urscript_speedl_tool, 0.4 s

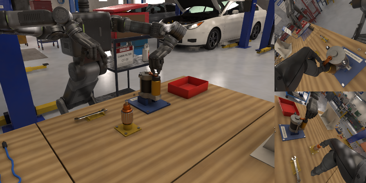R -198 231 872, 0 100 0, 97 0 -23, 94, tips 15 -8 124, 24 101 126, 7 102 125, -10 40 66, -21 39 59. L 91 310 990, 1 100 1, 91 -1 41, 1, tips 14 -35 124, 16 -57 125, 7 -44 70, -10 -40 61, -21 -39 55. Base. Camera 1312, -1 39 92, 100 2 0

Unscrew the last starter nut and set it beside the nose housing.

speedl(in_tool([-0.001, 0.000, 0.000, 0.00, 0.00, 0.00]), a=5) # right
rq_move(4) # right
set_thumb([0.000, 0.000, 0.000]) # right
set_index([0.000, 0.000, 0.000]) # right
set_middle([0.000, 0.000, 0.000]) # right
set_ring([0.000, 0.000, 0.000]) # right
set_little([0.000, 0.000, 0.000]) # right
speedl(in_tool([-0.001, 0.000, -0.002, 0.00, 0.00, -1.79]), a=5) # left
rq_move(254) # left
set_thumb([0.000, 0.000, 0.000]) # left
set_index([0.000, 0.000, 0.000]) # left
set_middle([0.000, 0.000, -0.007]) # left
set_ring([0.000, -0.001, -0.008]) # left
set_little([-0.002, 0.000, -0.006]) # left
set_base([0.000, 0.000, 0.000])
